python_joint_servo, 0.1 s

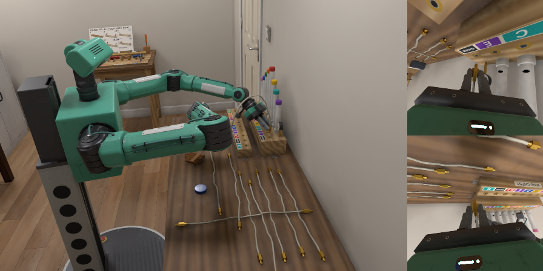R joints 101 19 -105 113 50 -74 93, 605 17 155, 67 11 -73, -18 98 -2, 15. L joints 85 29 -92 70 106 -36 -25, 818 71 138, 45 -64 -63, 82 57 0, 15. Torso joints 527. Base. Camera 234 -1280 921, 17 86 -49, 97 -23 -6
right.servo_j([1.755, 0.340, -1.839, 1.967, 0.874, -1.289, 1.620])
right.gripper.move(0.015)
left.servo_j([1.489, 0.511, -1.600, 1.219, 1.854, -0.627, -0.431])
left.gripper.move(0.015)
torso.move(0.527)
base.move(0.000, 0.000, 0.000)

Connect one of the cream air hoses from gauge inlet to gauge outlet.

right.servo_j([1.753, 0.336, -1.839, 1.961, 0.872, -1.286, 1.617])
right.gripper.move(0.000)
left.servo_j([1.485, 0.498, -1.605, 1.206, 1.854, -0.618, -0.436])
left.gripper.move(0.000)
